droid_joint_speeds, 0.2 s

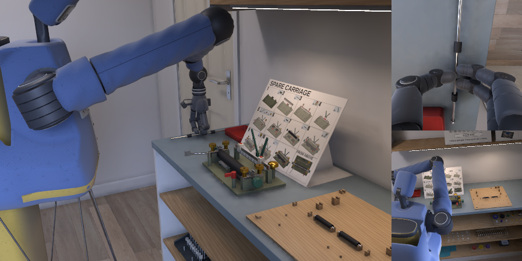R joints 109 -11 -106 93 -69 17 94, 596 327 12, 0 1 -100, -20 98 1, 0, tips 0 -12 158, 15 9 160, -15 9 160. Torso joints 587. Base. Camera 323 -1454 597, 13 94 -30, 99 -15 -5

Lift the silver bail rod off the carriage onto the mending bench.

[-0.03, -0.01, -0.02, -0.01, 0.01, -0.02, 0.00, 1.00, 0.000, 0.000, 0.000, 0.000, 0.000, 0.000, 0.000, 0.000, 0.000, 0.000, 0.000, 0.000, 0.00]
